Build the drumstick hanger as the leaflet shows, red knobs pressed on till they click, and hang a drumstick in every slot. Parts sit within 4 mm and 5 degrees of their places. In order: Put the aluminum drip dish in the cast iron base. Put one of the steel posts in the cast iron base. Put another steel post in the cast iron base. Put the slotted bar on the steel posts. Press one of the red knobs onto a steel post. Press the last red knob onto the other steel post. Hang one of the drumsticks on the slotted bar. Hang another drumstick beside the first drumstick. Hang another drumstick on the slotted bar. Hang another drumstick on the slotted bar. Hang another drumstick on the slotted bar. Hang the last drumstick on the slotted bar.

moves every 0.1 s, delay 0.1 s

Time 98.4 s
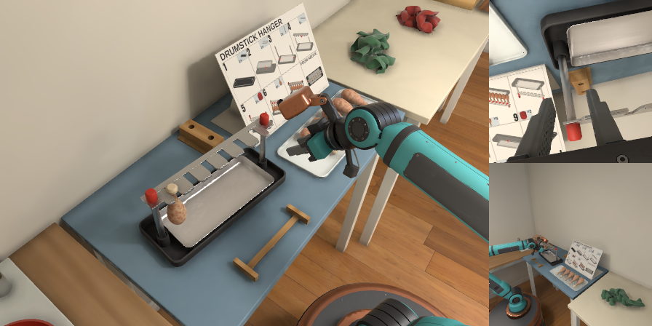C547 R532665422445570546436500423034

R543518528499499498500
R544520530499499498500
R547521532498498497500
R549524534498498497500
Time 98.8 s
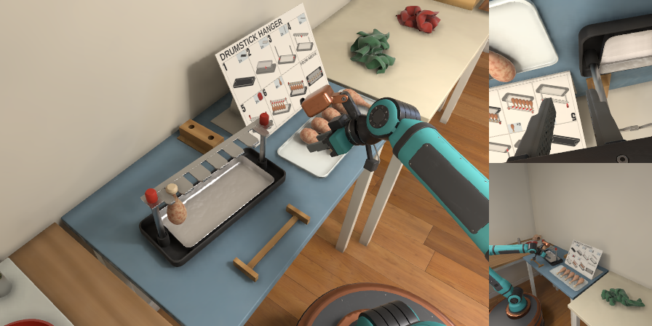C547 R547671432445571544437500422034

R551527536497498497500
R550531538498499497500
R547535539498499497500
R539537537
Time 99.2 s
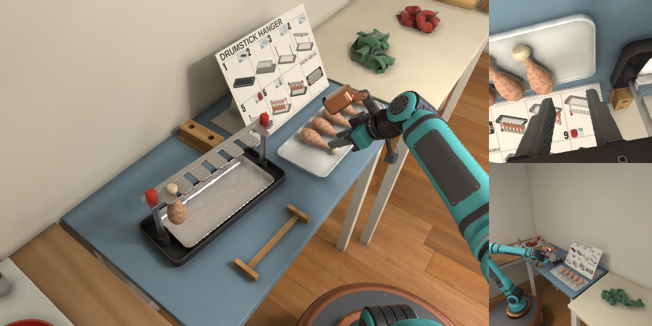C547 R563681444446574541439500421034

R525537530
R512530522499500499500
R504519511
hold
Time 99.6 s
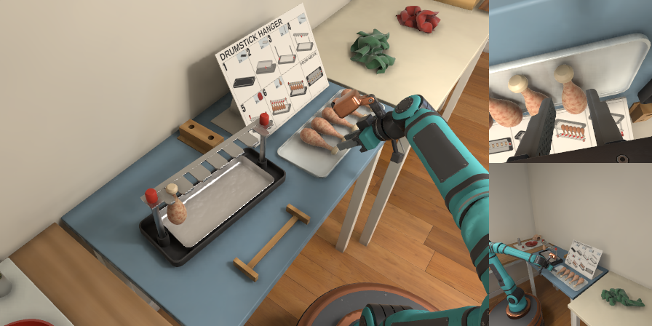C547 R569692453447575540439500421034

hold
hold
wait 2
R497507503
R493515506
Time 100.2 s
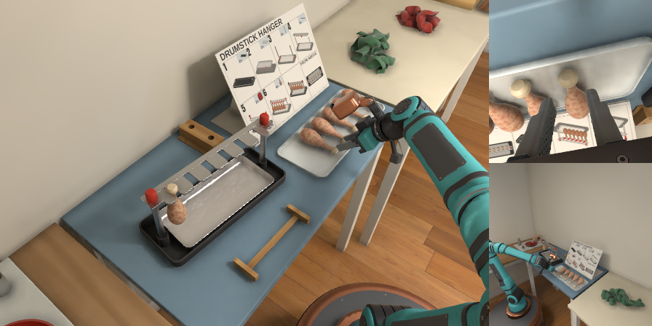C547 R569692453448575540439500421034

R490521508
R490522508500500500497
R491519506500500500496
R493517505500500500497
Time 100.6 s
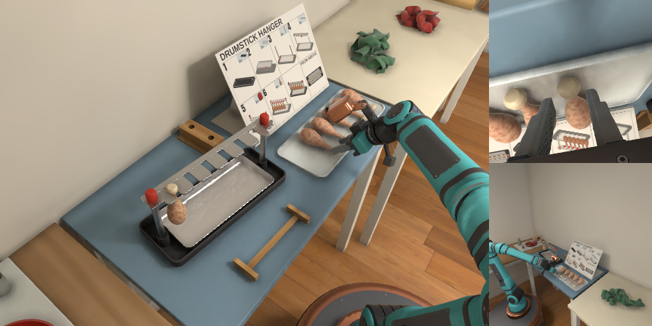C547 R566699456448575540439500421030

R496510503
R498504501501500500497
R500500500
R500499499501500500497
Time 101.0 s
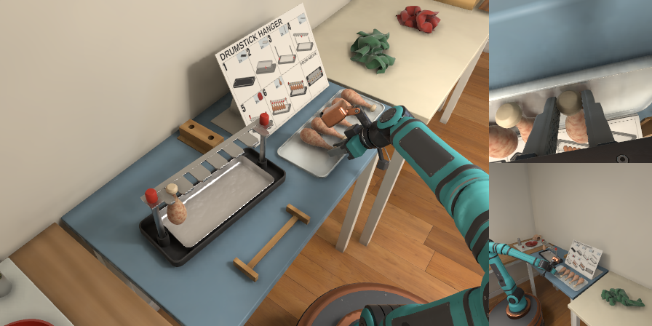C547 R564703457448575540439500421025

hold
hold
hold
R501487500500500501500
R501475500501500502500
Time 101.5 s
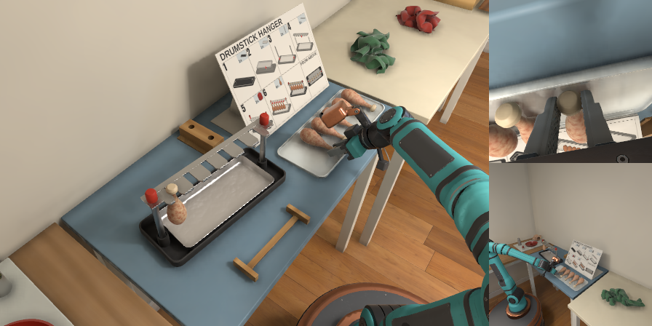C547 R564703457448575541439501421024

R501461500502500503500
R500455499503500504500
R500452499503500504500
R500451498503500504500
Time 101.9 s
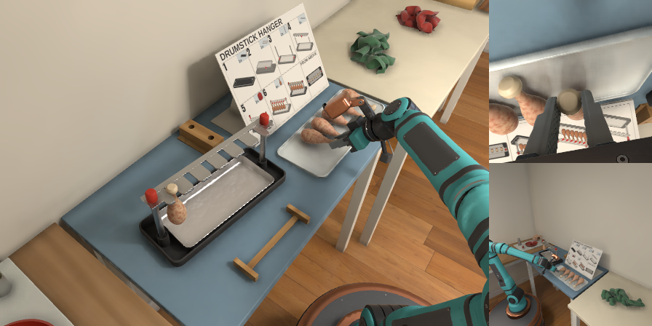C547 R564691457445572542439500421024

R497450491503500504500
R493450481503500504500
R486453466505501506500
R480458453508502509500
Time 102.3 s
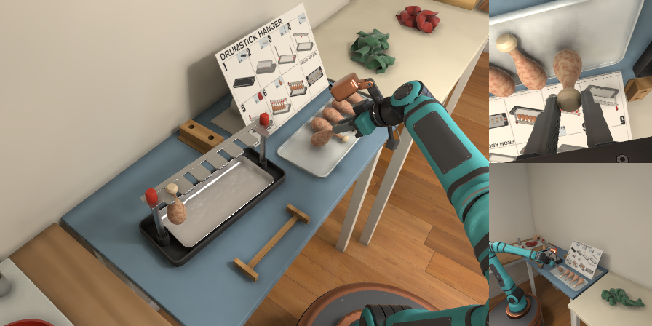C547 R563675454442569544439500421024

R475464443511502513500
R472468439513502516500
R470473438514502517500
R470476439514502517500
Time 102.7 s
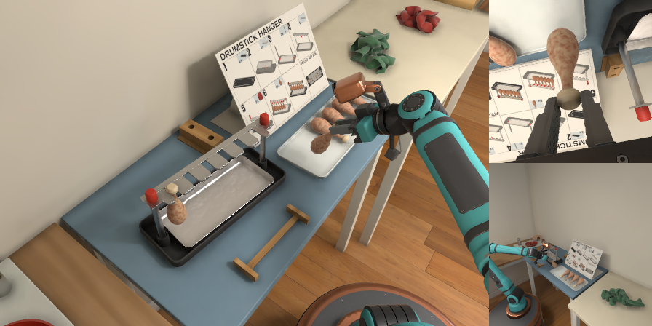C547 R554663435435554553437500422024

R473481447511502514500
R477485456508501510500
R479489464505501507500
R481492469503501505500
